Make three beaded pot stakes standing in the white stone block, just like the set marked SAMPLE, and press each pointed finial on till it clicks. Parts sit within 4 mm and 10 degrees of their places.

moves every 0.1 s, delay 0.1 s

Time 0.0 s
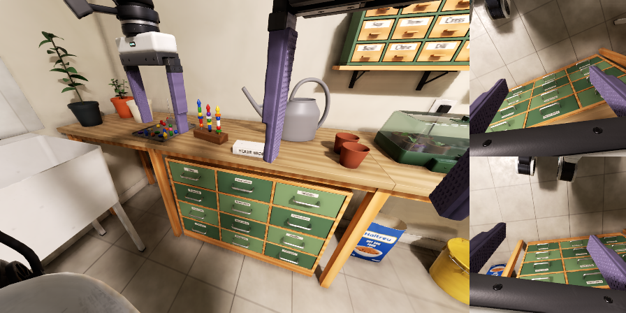C530 R526525280500600500416500554128e569476221 L457533342500600500416500554128e408486289 E533530

hold
R500498500 L500498500
R500492500e500492500 L500492500e500492500
R500484500e500483500 L500484500e500483500
R500478500e500479500 L500478500e500478500
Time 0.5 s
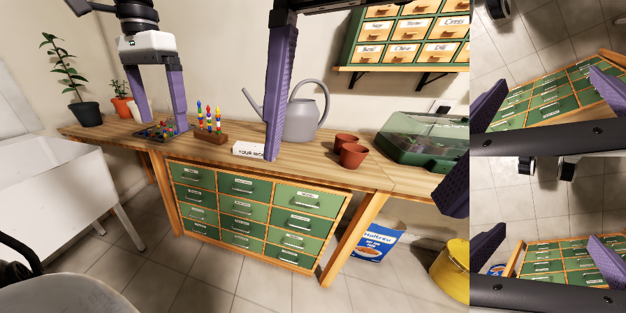C530 R526525280500600500416500554128e569477221 L457533342500600500416500554128e408487289 E533530

R500474500e499479500 L500474500e502478500
R500475500e498479500 L500475500e502478500
R500479500e500480500 L500479500e500479500
R500481500e500480500 L500481500e500480500
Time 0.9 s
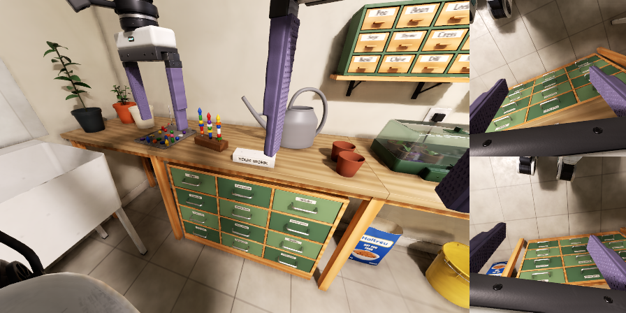C530 R526523280500600500416500554128e568477221 L457531342500600500416500554128e409486289 E533530

R500481500e500480500 L500481500e500480500
R500480500e500480500 L500480500e500480500
R500481500e500480500 L500480500e499480500
R500484500e501480500 L500484500e498481500
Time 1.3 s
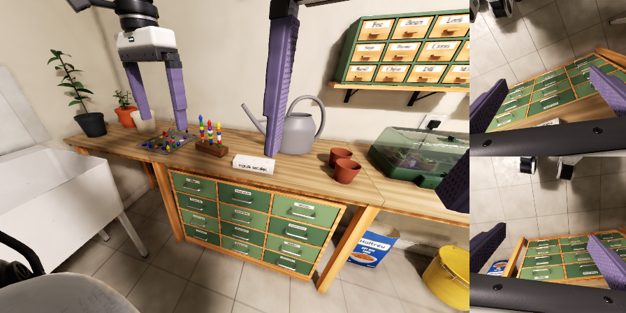C530 R526523280500600500416500554128e568477221 L457531342500600500416500554128e409486289 E533530

R500489500e502483500 L500490500e497485501
hold
R500500500
hold
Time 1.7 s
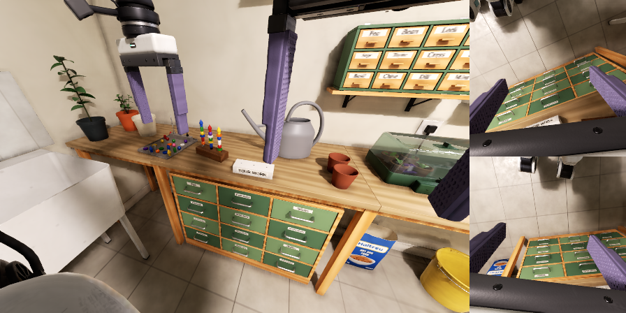C530 R526525280500600500416500554128e569476221 L457534342500600500416500554128e408486289 E533530

hold
hold
R509500502500503500500
R518501504500506500500
R525502505500508500500
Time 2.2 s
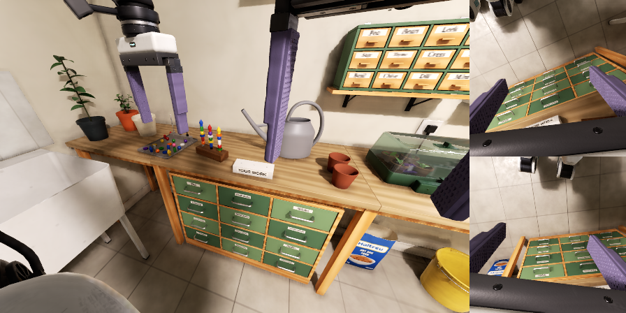C530 R528525281500600500417500556128e570476221 L457533342500600500416500554128e408486289 E533530

R529503505500509500500
R533503504500510500500
R537503503500511500500e515503491
R540503501500512500500e515502489
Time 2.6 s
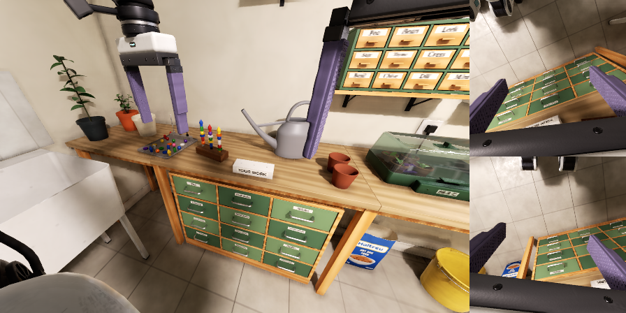C530 R540526283500600500425500567128e576477219 L457533342500600500416500554128e408486289 E533530

R542503499500513500500
R545504497500514499500
R547504494500515499500
R548504491500515500500e518505483
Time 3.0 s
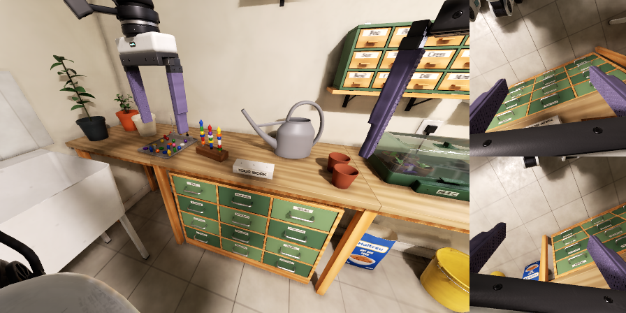C530 R559528282500600500440500580128e584479214 L457533342500600500416500554128e408486289 E533530

R549504489500515500500e517505481
R548504485500515499500e517506480
R547504482500516499500e517507479
R546504479500516499500e516507478
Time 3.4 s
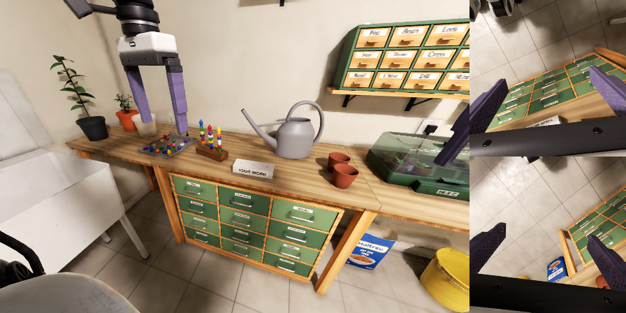C530 R581530277500600500461500592128e593482206 L457533342500600500416500554128e408486289 E533530

R545504477500515499500
R542504475500515500500e520515478
R539504474499515500500e519516479
R536504473499514500500e514512478
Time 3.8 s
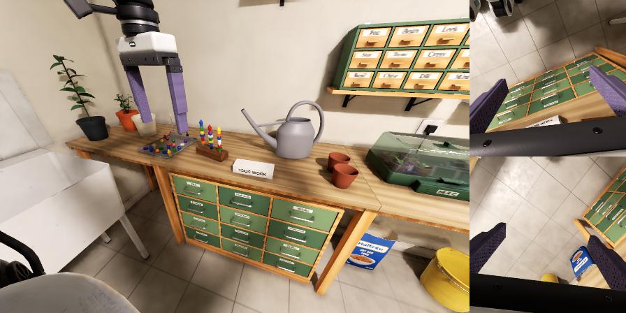C530 R600532267500600501484499599128e601487195 L457533342500600500416500554128e408486289 E533530

R533504472500513499500e514514477
R529504472500512499500e514517479
R527503473499512500500
R523503474499511500500
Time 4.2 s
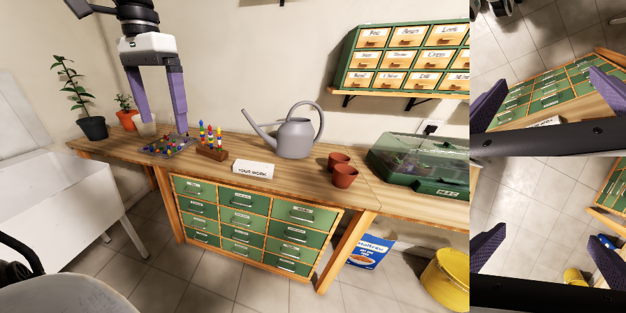C530 R615534255500600501504499600128e608494185 L457533342500600500416500554128e408486289 E533530

R519503476500509499500
R516502479500508499500
R512501483499506500500e507512491
R507501491499503500500
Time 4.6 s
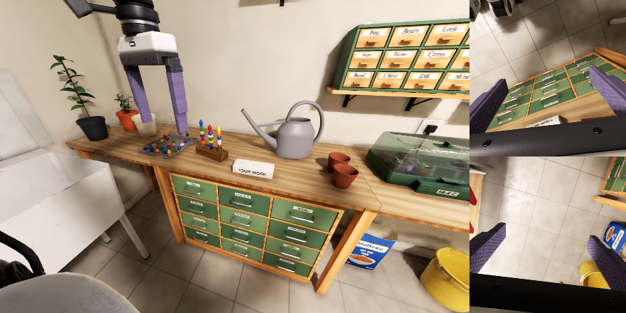C530 R624535244500600501519499598128e611499177 L457533342500600500416500554128e408486289 E533530

hold
hold
hold
hold
